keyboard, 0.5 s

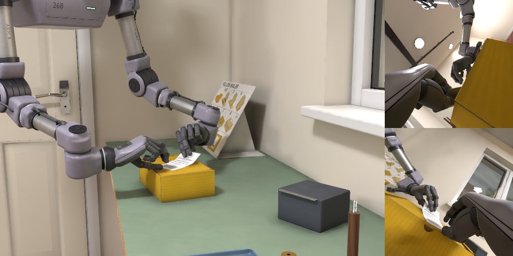R -91 290 1205, 76 57 29, 54 -82 20, 9, tips 15 36 124, 22 60 125, 5 60 125, -11 40 66, -27 37 60. L -19 285 1286, 4 47 -88, 52 74 42, 0, tips 15 -39 124, 21 -51 126, 5 -50 125, -11 -40 60, -27 -38 55. Base. Camera 1180, 0 16 99, 100 1 0

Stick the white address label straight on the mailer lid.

R> z26 thumb 0 -1 0 L> a6 r10 s7 i1 l1 ring 0 -1 -2 little 0 -2 -3
